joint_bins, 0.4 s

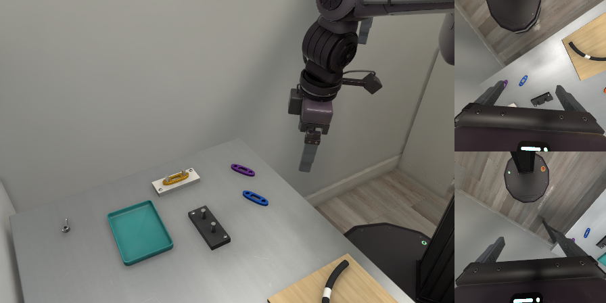R joints 152 8 -117 125 -39 41 -149, 307 15 315, 0 0 -100, 0 100 0, 110. L joints 12 107 -19 124 -68 12 137, 359 391 209, 8 -9 -99, -25 96 -10, 110. Torso joints 774. Camera 277 999 641, 30 -74 -60, -93 -37 0

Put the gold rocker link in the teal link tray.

128 128 128 128 128 128 128 255 181 103 67 113 132 115 138 255 128
